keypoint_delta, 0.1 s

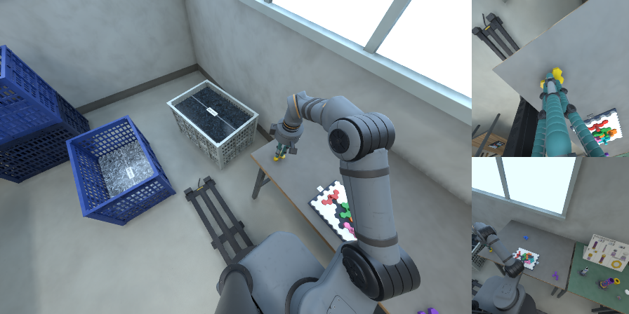R 208 676 416, 1 100 0, 69 0 72, 12. Base. Camera 1505, 0 86 51, 100 0 0

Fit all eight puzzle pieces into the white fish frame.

R500490500508500509492500491 B500500500
